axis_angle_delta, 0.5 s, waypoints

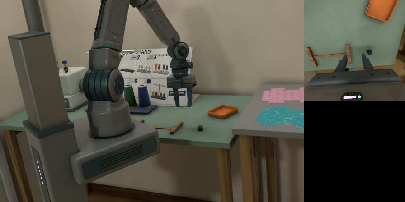R 430 73 104, -2 -1 -100, 50 -87 0, 44. Base. Camera -426 -1098 595, 49 82 -30, 83 -55 -13

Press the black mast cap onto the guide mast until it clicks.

position: 1.1 -7.7 -4.6; rotation: 0.28 -0.96 -0.03 1.0
base: 0.0 0.0 0.0
